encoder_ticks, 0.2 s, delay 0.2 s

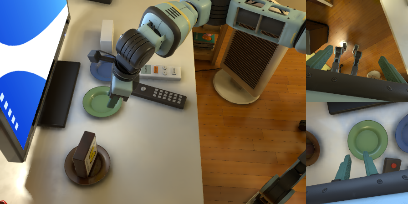R joints 74 81 -38 91 70 -82 48, 496 -616 77, 20 -21 -96, -66 -75 2, 29. L joints 147 8 -83 92 -67 98 -93, 431 -34 287, 0 0 -100, 0 -100 0, 110. Torso joints 291. Camera 812 -190 764, -46 -40 -79, -73 68 9
2888,2972,1620,3084,2844,1117,2600,29,3725,2135,1099,3093,1290,3167,993,110,291

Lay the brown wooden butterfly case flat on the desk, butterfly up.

2919,2926,1578,3243,2633,1085,2836,98,3724,2135,1099,3094,1289,3166,993,110,291
